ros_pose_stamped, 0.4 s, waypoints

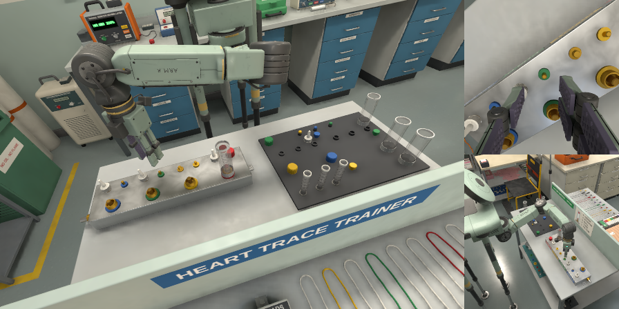R 580 -336 137, 1 0 -100, 58 81 0, 39. Base. Camera 1040 -175 521, -69 11 -71, 26 96 -11
pose: {position: {x: 0.5804, y: -0.3359, z: 0.1366}, orientation: {x: 0.304, y: 0.953, z: -0.001, w: 0.003}}
gripper: {position: 0.0391}
base: {forward: 0.0000, left: 0.0000, turn_left: 0.000}

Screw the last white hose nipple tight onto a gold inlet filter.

pose: {position: {x: 0.5796, y: -0.2863, z: 0.1437}, orientation: {x: 0.079, y: 0.997, z: -0.001, w: 0.002}}
base: {forward: -0.0001, left: -0.0001, turn_left: 0.000}
